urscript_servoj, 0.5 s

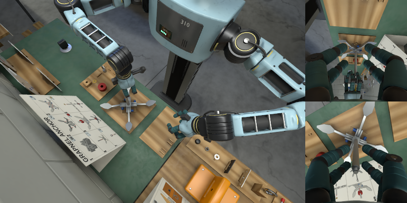R joints 88 31 -91 117 -93 89 -159, 370 -51 204, 0 0 -100, 41 91 0, 21, tips 19 -19 131, 19 19 131, -19 19 131, -19 -19 131. L joints 62 85 -62 129 -73 71 44, 369 218 238, 3 -46 -89, 100 7 0, 30, tips 18 23 131, 19 -23 131, -19 -24 131, -19 23 131. Torso joints 761. Base. Camera 561 230 843, -31 -22 -92, -63 77 3
servoj([1.5293, 0.5450, -1.5828, 2.0504, -1.6225, 1.5556, -2.7836]) # right
rq_move(207) # right
set_thumb([0.019, -0.019, 0.131]) # right
set_index([0.019, 0.019, 0.131]) # right
set_middle([-0.019, 0.019, 0.131]) # right
set_ring([-0.019, -0.019, 0.131]) # right
servoj([1.0793, 1.4867, -1.0891, 2.2542, -1.2701, 1.2391, 0.7688]) # left
rq_move(187) # left
set_thumb([0.018, 0.023, 0.131]) # left
set_index([0.019, -0.023, 0.131]) # left
set_middle([-0.019, -0.024, 0.131]) # left
set_ring([-0.019, 0.023, 0.131]) # left
set_torso([0.761])
set_base([0.000, 0.000, 0.0000])

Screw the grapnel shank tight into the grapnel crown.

servoj([1.5288, 0.5426, -1.5835, 2.0474, -1.6228, 1.5559, -2.7840]) # right
rq_move(238) # right
set_thumb([0.019, -0.011, 0.131]) # right
set_index([0.019, 0.010, 0.131]) # right
set_middle([-0.019, 0.013, 0.131]) # right
set_ring([-0.019, -0.014, 0.131]) # right
